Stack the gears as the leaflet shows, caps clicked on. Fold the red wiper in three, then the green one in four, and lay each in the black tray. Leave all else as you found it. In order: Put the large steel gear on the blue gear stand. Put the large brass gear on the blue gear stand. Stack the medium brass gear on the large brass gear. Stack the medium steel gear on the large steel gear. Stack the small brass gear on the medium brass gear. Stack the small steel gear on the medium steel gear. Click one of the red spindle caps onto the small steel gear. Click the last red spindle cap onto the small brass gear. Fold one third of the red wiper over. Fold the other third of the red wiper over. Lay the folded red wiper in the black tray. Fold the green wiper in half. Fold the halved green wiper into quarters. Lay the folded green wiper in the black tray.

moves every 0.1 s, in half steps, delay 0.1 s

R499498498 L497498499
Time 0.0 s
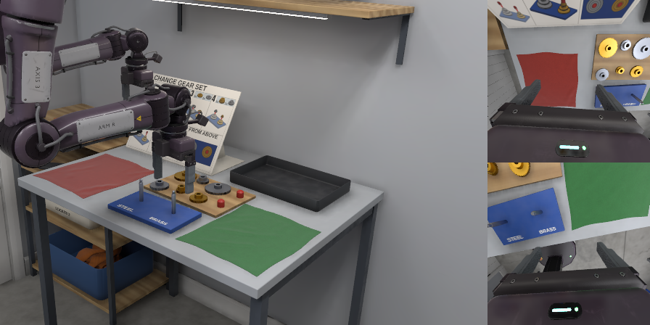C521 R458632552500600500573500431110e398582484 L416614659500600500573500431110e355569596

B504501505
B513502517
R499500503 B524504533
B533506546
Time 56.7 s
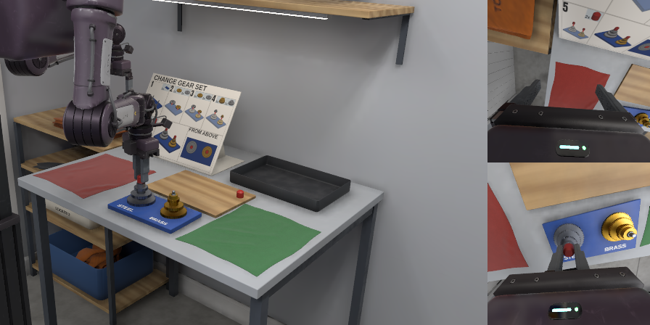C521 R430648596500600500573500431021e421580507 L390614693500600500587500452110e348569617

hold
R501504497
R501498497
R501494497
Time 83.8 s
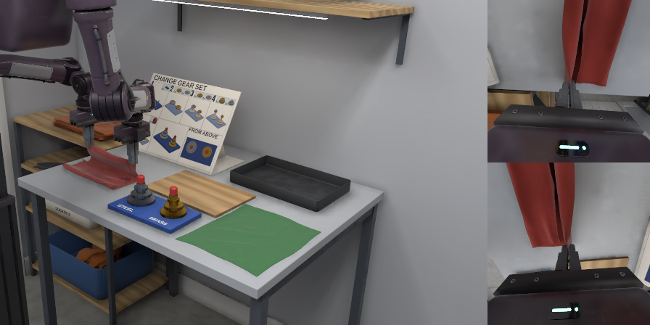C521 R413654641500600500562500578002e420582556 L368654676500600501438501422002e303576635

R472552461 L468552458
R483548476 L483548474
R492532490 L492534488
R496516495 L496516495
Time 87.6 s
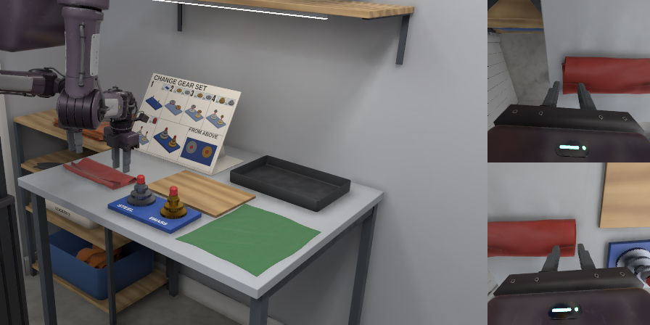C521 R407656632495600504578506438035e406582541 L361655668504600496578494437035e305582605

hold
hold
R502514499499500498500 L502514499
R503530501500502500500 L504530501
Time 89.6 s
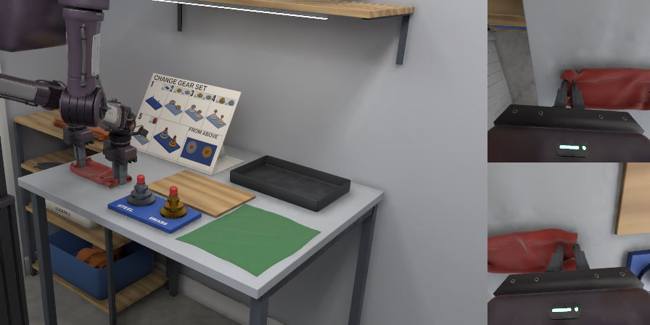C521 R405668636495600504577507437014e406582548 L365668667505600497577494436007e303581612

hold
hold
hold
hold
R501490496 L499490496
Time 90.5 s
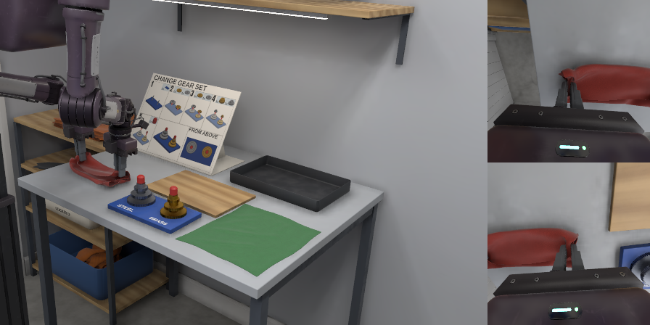C521 R406659636495600504577506437009e406582546 L366660666505600497577494437005e304582609

R573454491497484497500 L554448473501484504500
R588468493497480497500 L571462467502480506500
R594478495497480497500 L577474465502478506500
R591482494496480495500 L573482466503480503500
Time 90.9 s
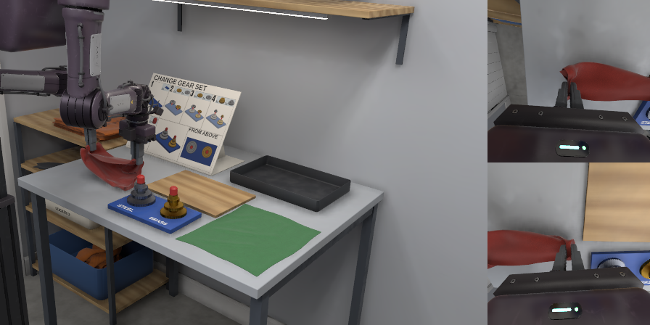C521 R422650634497600502585504447009e407582545 L379650660502600498585497447005e309582606

R582482493498482494500 L565484467503482503500
R559486492499486496500 L546486475503486501500
R534492495499492498500 L528490484500490500500
R516496499499496498500 L512496492500496500500
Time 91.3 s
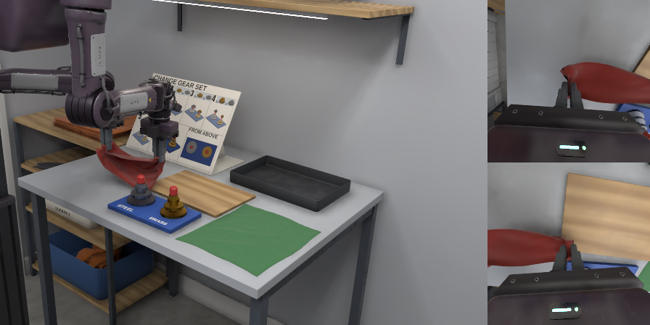C521 R438647633499600500591501458009e409582547 L392647654500600500591500458005e314582610

L501498497
hold
hold
hold
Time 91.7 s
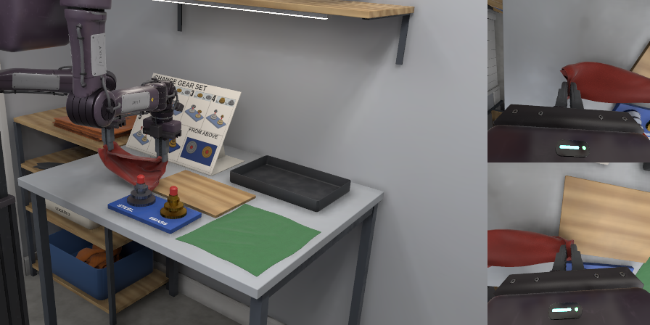C521 R439647633500600500591500459009e410582548 L393647654500600500591500459005e315582610

hold
B501498499
B505490495
B510480490
L506500498501498502500 B514469485
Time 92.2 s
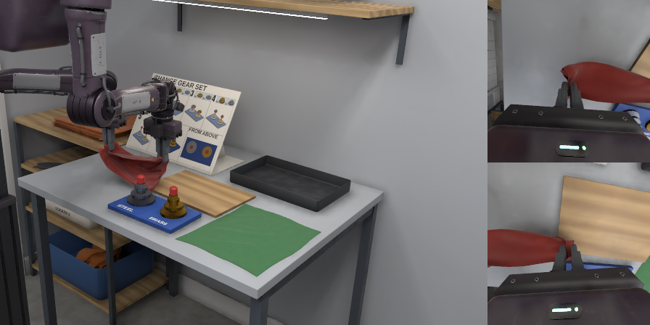C521 R442646632500600500591500458009e415582547 L395647653501600500591499458005e320582610

B518460481
B522453477
B524448475
B525443473
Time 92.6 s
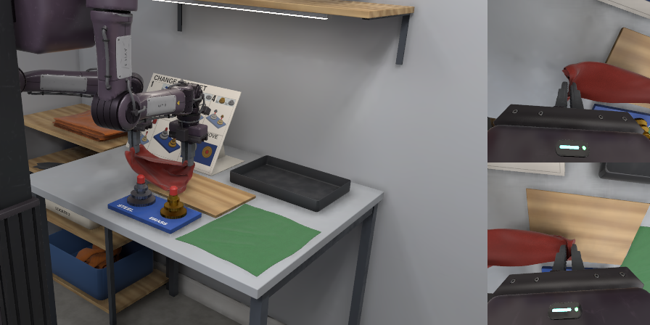C521 R464647626500600500589500453009e429582543 L419647649500600500589500454005e339582610

B526441472
B526442471
B525445472
B523449475
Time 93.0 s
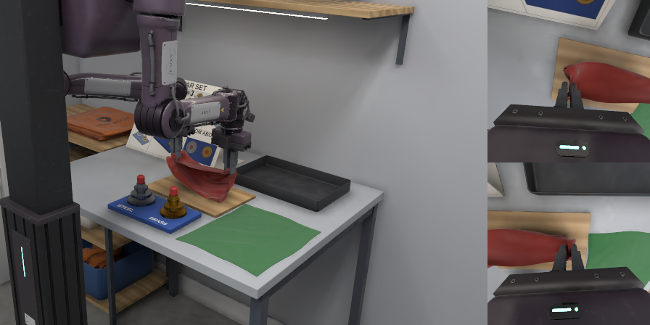C521 R497647612500600500584500446009e455582533 L454647640500600500584500446005e370582608

B520454478
B517462482
B514471486
B509481491
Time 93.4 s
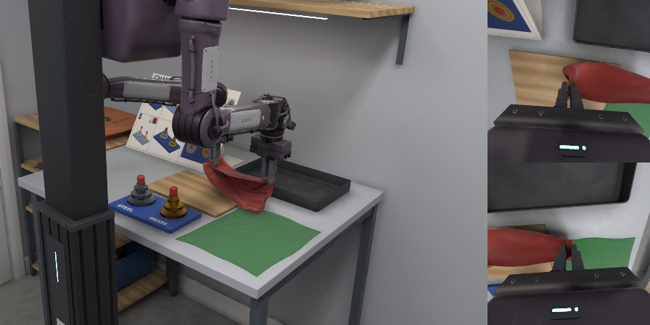C521 R525647598499600500580501440009e478582521 L484647629500600500580501440005e399582603

B504492496
hold
hold
hold
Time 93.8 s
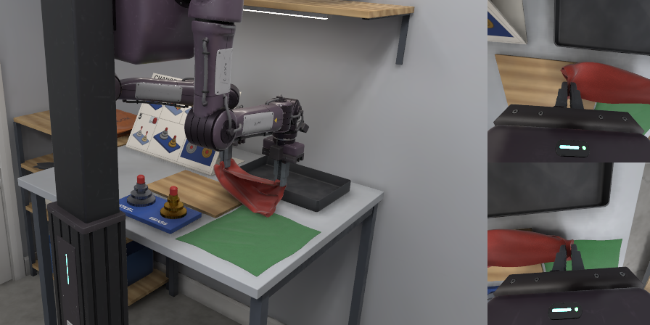C521 R528647596499600500579500439009e480582520 L488647627500600500579500439005e402582603

hold
hold
hold
L497498499500502500500
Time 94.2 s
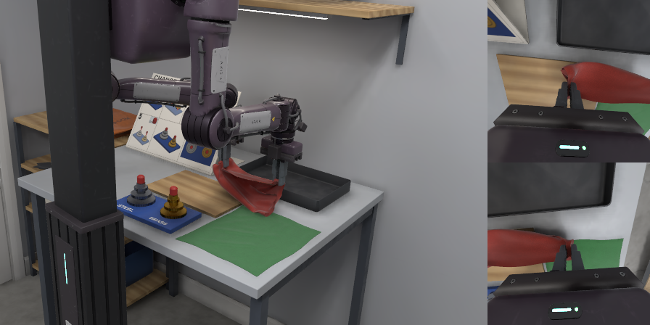C521 R528647597500600500579500439009e480582521 L488647627500600500580500439005e402582603

L496498499
hold
hold
hold
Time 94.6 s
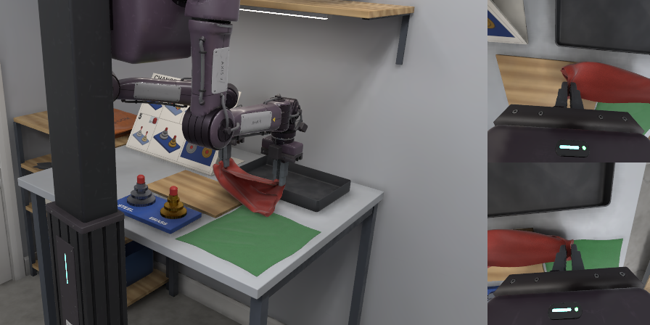C521 R528647597500600500579500439009e480582521 L488647627500600500579500439005e402582603

R514498510503500497500 L514498510504500499500
R529498524505500496500 L530498526505500496500
R554500545510500492500 L552500546508500493500
R574500561513500489500 L573502559513500489500
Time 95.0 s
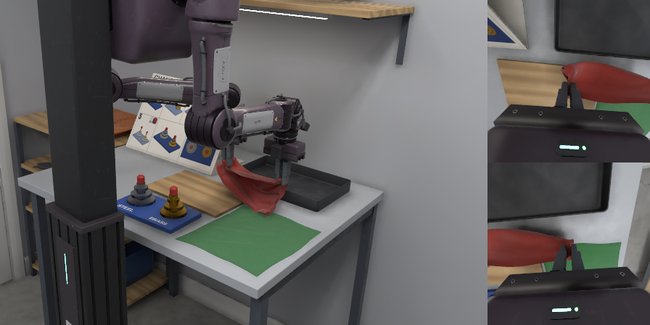C521 R531647599501600502579500439009e482582523 L491647630501600502579500439005e404582605

R582500567515500488500 L581500567515500488500
R577498564515500488500 L578498566515500488500
R559496547511500490500 L559498549513500489500
R535496528508500493500 L536498530508500493500
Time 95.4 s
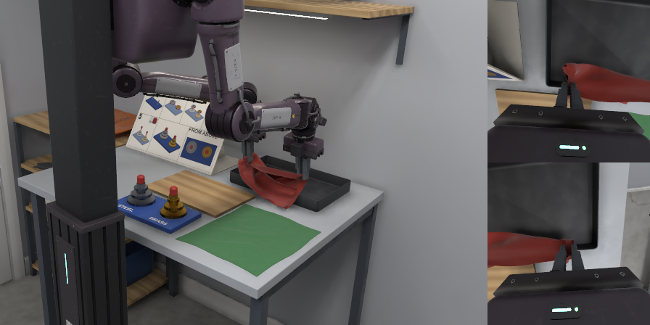C521 R549647613509599512579500439009e493581533 L508647644509599512579500439005e417578617

R515496512505500496500 L513496514505500496500
hold
hold
hold
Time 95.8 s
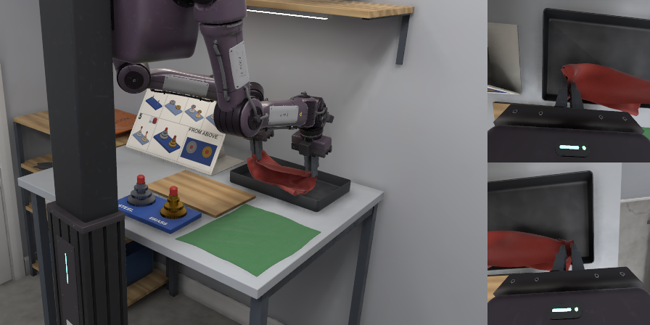C521 R554647618512598516579500439009e496580535 L514647648512598516579500439005e420577620

hold
hold
hold
hold
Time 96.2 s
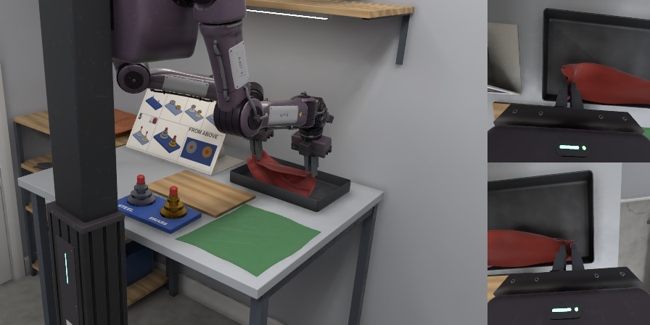C521 R554647618512598516579500439009e496580535 L514647649512598516579500439005e420577620

R497510499 L497510499
R497524499 L496524499
R496542499 L496544499
R495558498 L495558498
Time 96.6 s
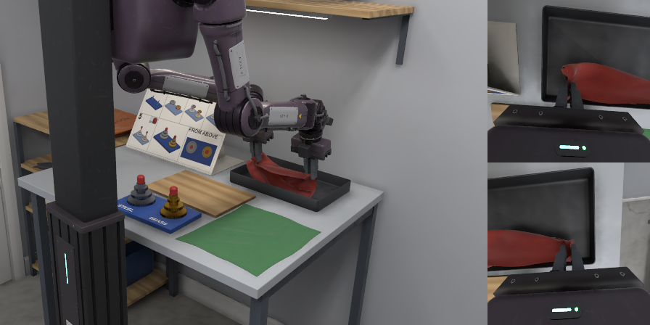C521 R554650617512598516579500439009e496580536 L513650648512598516579500439005e421576620

R494558494 L492558494
R490548489 L490548491
R489534487 L489534487
R492524488 L490522489
